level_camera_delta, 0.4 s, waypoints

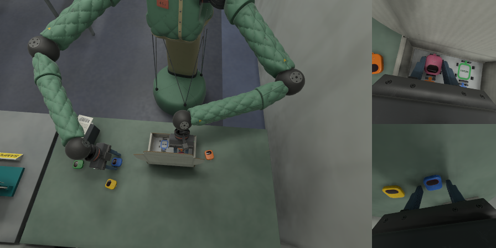R -319 902 194, 42 91 -4, 12 -1 99, 58. L -5 893 217, -4 83 -56, -100 0 7, 41. Base. Camera 922, 2 92 40, 100 -2 0

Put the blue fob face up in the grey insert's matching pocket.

R500504500 L500502501500500500492 B500500500
